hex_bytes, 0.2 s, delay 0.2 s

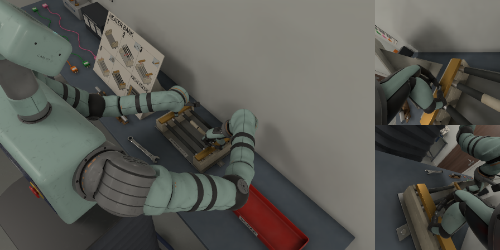R 82 954 685, 0 100 0, -91 0 42, 6, tips 14 25 90, 15 50 90, 5 38 53. L -64 951 860, 0 100 0, 27 0 -96, 4, tips 14 -26 90, 17 -47 87, 5 -37 53. Base. Camera 1011, -1 77 64, 100 1 0

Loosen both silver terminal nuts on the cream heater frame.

7FC7EC7F1811818D44D8A8008008008008008008008008007FF7F67F57FE7F6CDEE258008008008027EC809800800800800800800
